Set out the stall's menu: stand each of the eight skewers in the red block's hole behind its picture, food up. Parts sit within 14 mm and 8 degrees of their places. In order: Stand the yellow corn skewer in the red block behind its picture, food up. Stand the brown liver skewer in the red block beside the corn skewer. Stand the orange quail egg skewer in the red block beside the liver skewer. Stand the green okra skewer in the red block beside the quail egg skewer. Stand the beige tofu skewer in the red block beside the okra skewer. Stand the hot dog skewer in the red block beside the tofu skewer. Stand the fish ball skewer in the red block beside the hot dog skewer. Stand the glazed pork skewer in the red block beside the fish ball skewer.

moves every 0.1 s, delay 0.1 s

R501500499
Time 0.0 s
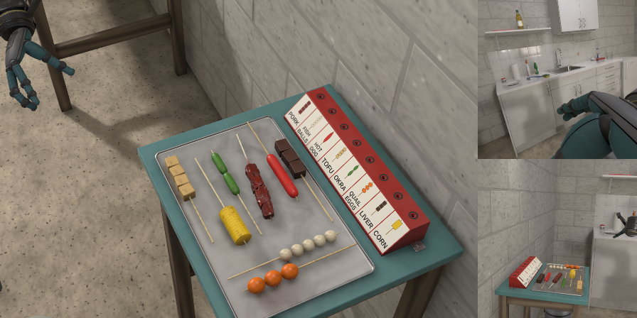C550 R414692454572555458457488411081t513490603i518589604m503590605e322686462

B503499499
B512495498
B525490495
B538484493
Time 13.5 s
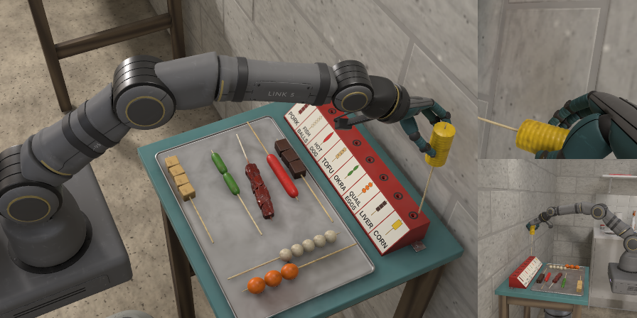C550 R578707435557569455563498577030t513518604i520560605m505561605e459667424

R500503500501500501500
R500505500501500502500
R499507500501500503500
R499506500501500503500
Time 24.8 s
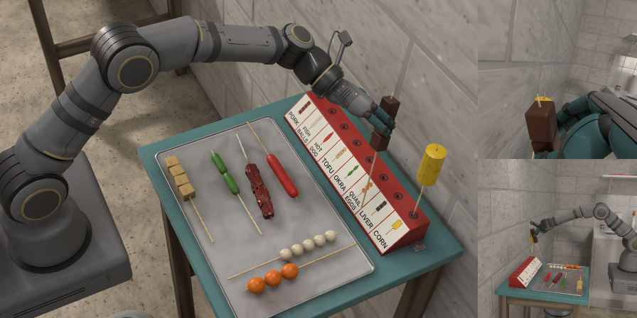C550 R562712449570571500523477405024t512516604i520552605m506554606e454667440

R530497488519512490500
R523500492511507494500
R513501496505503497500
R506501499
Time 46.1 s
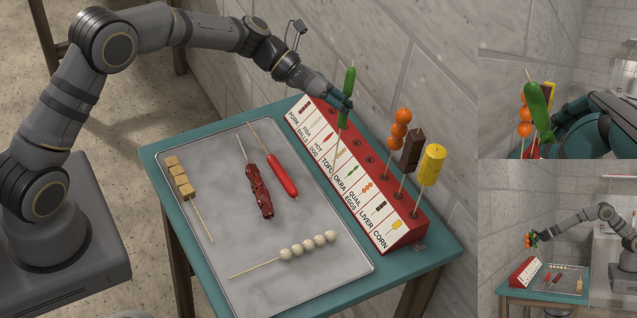C550 R549718469575566503522478405013t513526605i521552606m506552606e444667451

R543496498530517487500
R534500498521511492500t502507498m499497498
R526502499513506495500
R515501499
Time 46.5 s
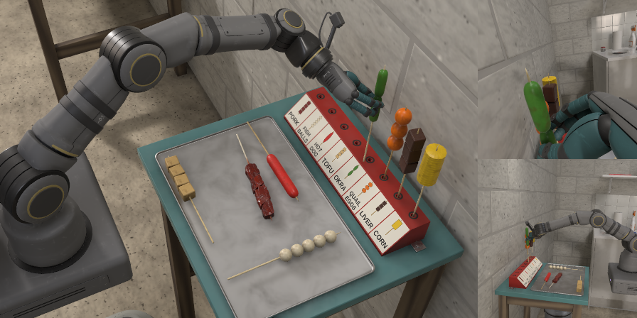C550 R559717469581558506509499400013t513526605i521552606m505552605e453676451

hold
hold
hold
hold
R499503500501500498500
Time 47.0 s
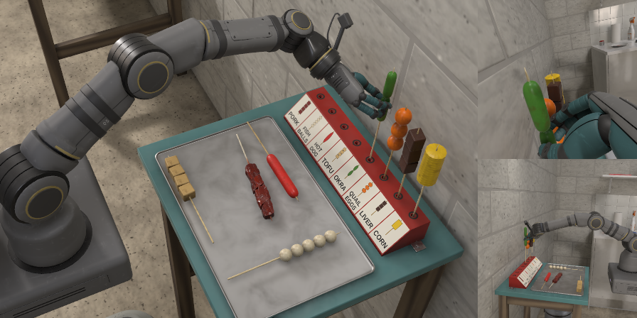C550 R561717469582557507509500400013t513526605i521552606m505551605e454678451

R498507500
R498511500501500498500
R499511500
R500509499
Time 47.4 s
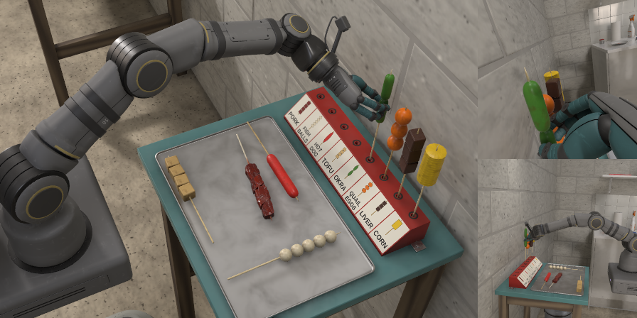C550 R561720469583555508509501400013t513526605i521552606m505551605e454678451

hold
hold
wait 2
R500504499
R500509499i498495498m500498500
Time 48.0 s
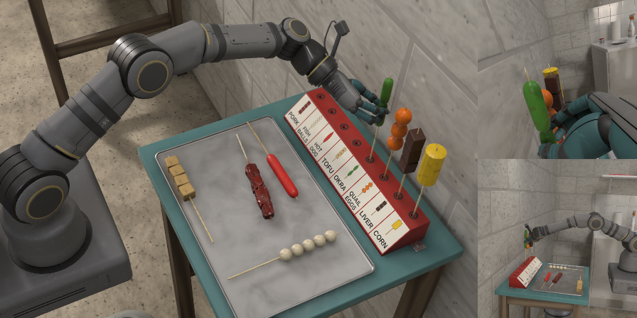C550 R561721469583555508509501400013t513526605i521552606m505551605e454679451

R500515499
R500519500e499508506
R500519500
R500517499
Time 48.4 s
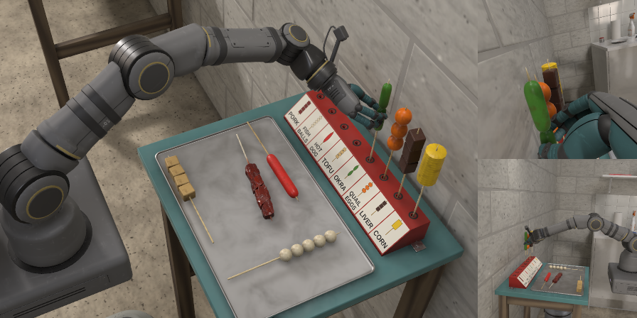C550 R561726469583555508509501400013t513526605i520552606m505552605e454681453

R500513499
R501509499t501506499i500496499m500499499
Rt500502500i500499500m500499500
Rt500499500i500501500m500501500
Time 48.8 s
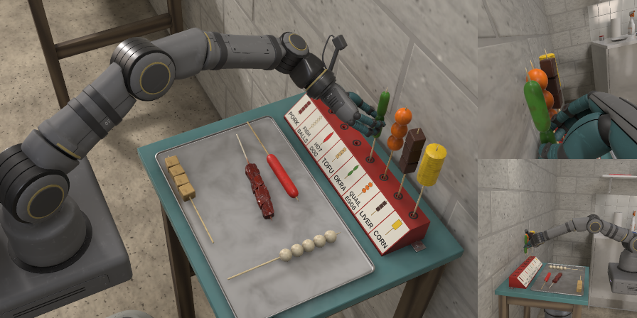C550 R561730469583555508509501400014t513526605i520552606m505552605e454682453

Rt500499500i499501500m500502500
Rt500498500i500502500m500502500
Rt500498500i500502500m500503500
Rt500495499i500505499m500505500
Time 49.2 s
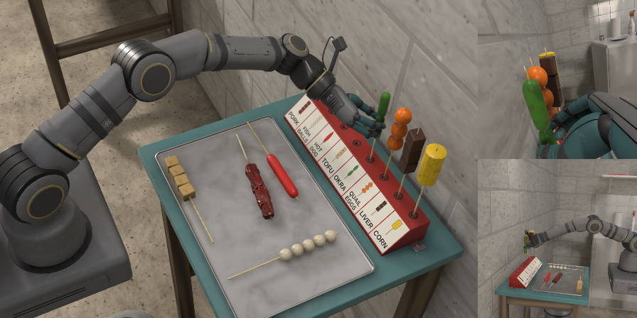C550 R561731469583555508509501400018t513524605i520554606m505554605e454683453

hold
Rt500498500i500503500m500503500
hold
hold
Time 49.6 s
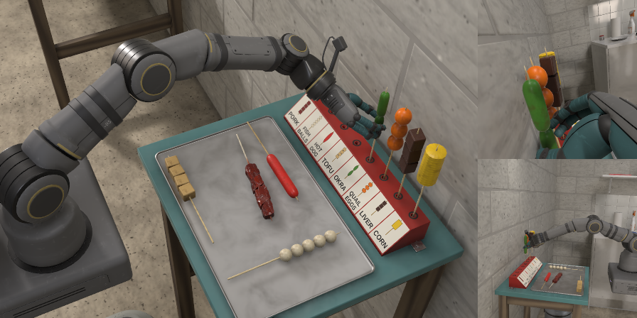C550 R561731469583555508509501400026t513520605i520559606m505558605e454683453

hold
R495498499t499500500
R488497499
R475496499497498502500
R464496499493496504500
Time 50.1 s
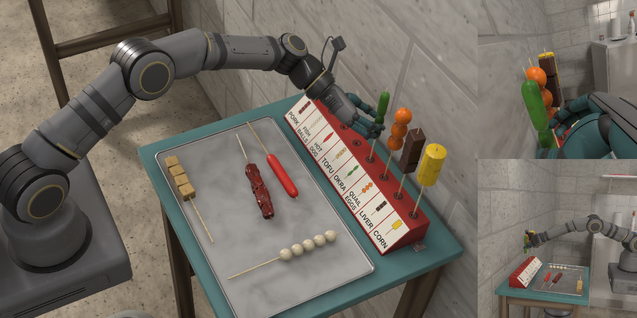C550 R559730469583555508509501400026t513520605i520559606m505559605e452679454

R455498500484490510500
R449500500476485515500
R445502501469481520500
R442504501467479522500t500498500i500502500m500502500
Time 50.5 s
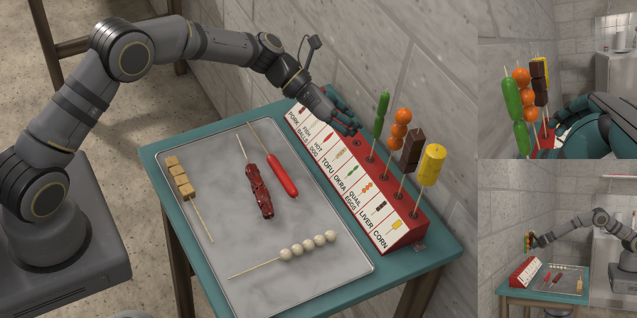C550 R542730470574567505524481405026t512520605i520559606m505559605e443668453

R440505501467477523500t500496500i500504500m500504500
R438508501468477524500
R436510501469476524500
R434512501469475524500
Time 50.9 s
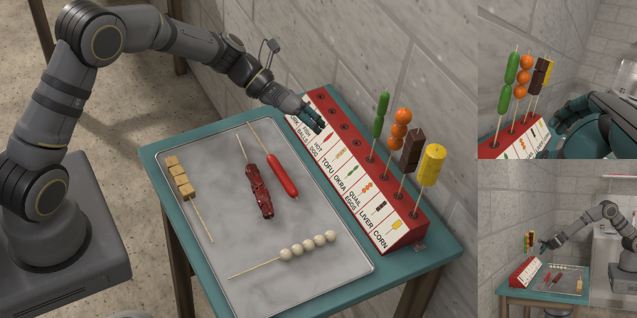C550 R524733470557582496550462422033t512517605i520562606m505562605e434658449

R433514501470474523500
R432516500471473523500
R433519500471473523500
R433521500472472523500
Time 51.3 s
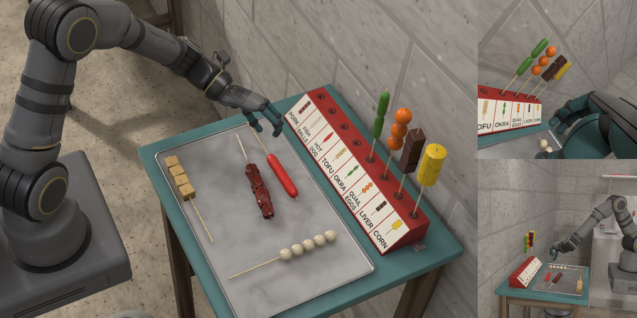C550 R502738470538590481579457455034t512516605i520563606m505562605e426652444

R435524500472471522500
R438526499473470522500
R442528499473468521500
R446530499473468520500e488499502
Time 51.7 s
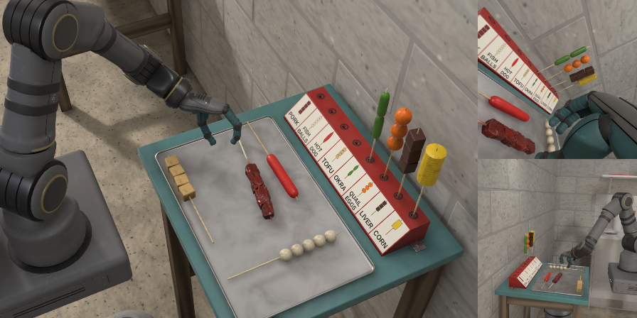C550 R481745470525589463596471496034t512516605i520563606m505562605e421649441

R453530499475469517500e490501507
R460530498478472514500
R470527497484478510500
R479524497489485507500
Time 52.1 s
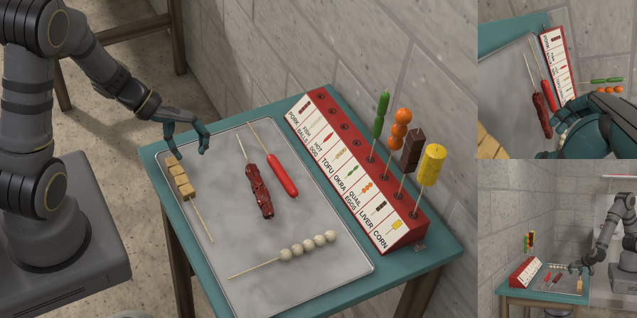C550 R464756469526580446593495536034t512516605i520563606m505562605e418650444

R488516498
hold
hold
hold
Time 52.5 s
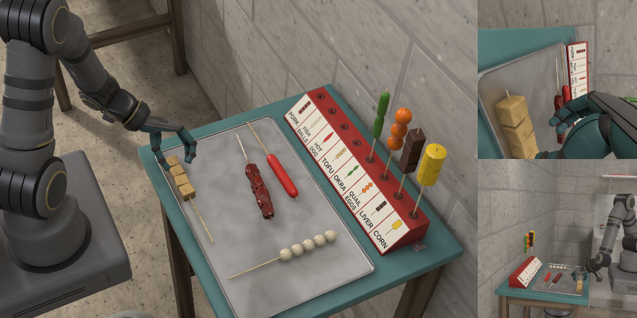C550 R461760468527579444590500543034t512516605i520563606m505562605e418651446

hold
R502505497500501500500
R503510496
R503519496
R502523498
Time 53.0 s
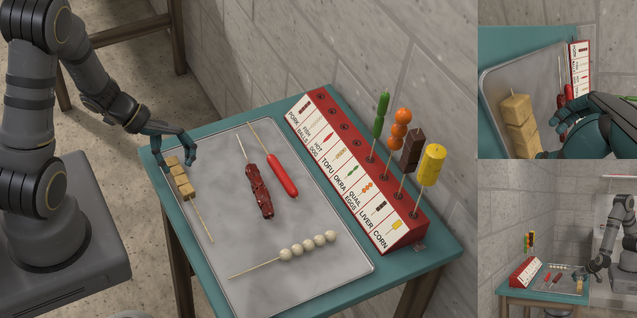C550 R462762467526578444591500542034t512516605i520563606m505562605e419653448

R501524499
R501520499
R501513499
hold
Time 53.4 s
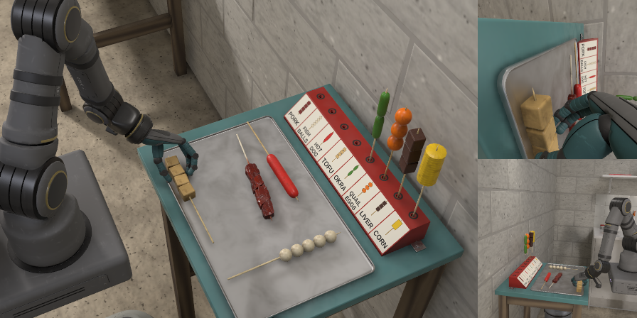C550 R462770467526578444591500542034t512516605i520563606m505562605e421657454

hold
Rt500505500i500497500m500497500
Rt500507500i500494500m500495500
Rt500507500i500494500m500495500
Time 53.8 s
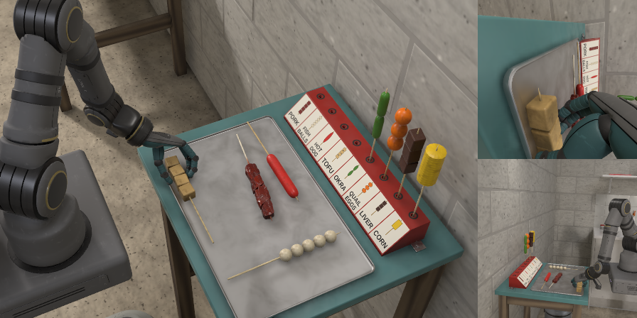C550 R462770467526579444591500542028t512520605i520560606m505560605e421657454

Rt500506500i500494500m500495500
Rt500503499i500498499m500499499
Rt501506498i500498499m500499499
hold
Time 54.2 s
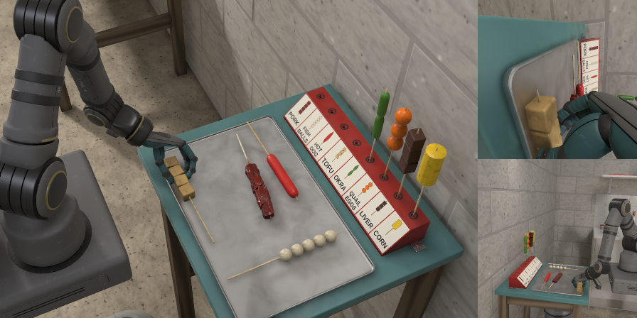C550 R462770467526579444591500542024t512522605i520558605m505558605e421657454

Rt501507499i500496500m500497500
Rt500506499i499495499
hold
hold
R502492500
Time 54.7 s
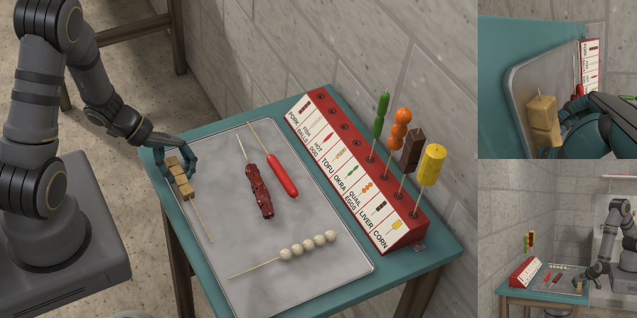C550 R462770467526579444591500542022t512523605i520557605m505557605e421657454

R505482501500501500500
R513466502502503499500
R523454504504507497500
R534446506510516492500
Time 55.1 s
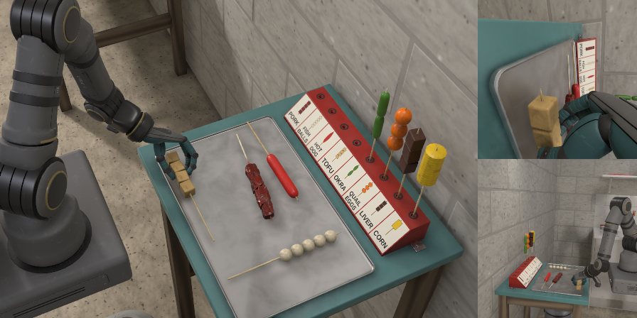C550 R464764468526579444591499541021t512523605i520556605m505557605e420653448

R541444508516524488500
R547445508522530483500
R550448509524532481500
R554450509525531479500
